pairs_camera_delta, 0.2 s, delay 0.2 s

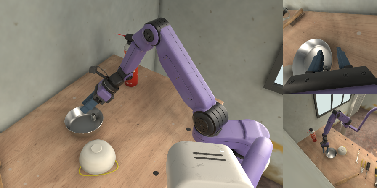R -222 49 1063, -75 60 28, -6 -48 88, 40. Camera 797, 4 -74 -67

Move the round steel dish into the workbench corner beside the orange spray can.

position x=-6 y=+11 z=+6 rotation rx=+0.1 ry=+0.0 rz=+0.1
